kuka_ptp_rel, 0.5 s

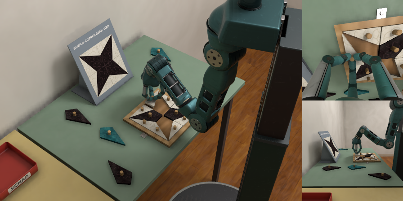R joints 24 2 125 -21 -92 -154, 371 -175 46, 0 0 -100, -54 84 0, 7, tips 0 -13 151, 10 6 150, -10 5 150. Torso joints 652. Base. Camera -24 1076 1290, 22 -68 -69, -95 -30 0

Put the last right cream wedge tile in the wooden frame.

PTP_REL {A1 -0.06, A2 -1.18, A3 -2.42, A4 -0.03, A5 3.35, A6 1.31}
GRIP(0.0)
SET_index({index_x 1.5, index_y -0.3, index_z 0.4})
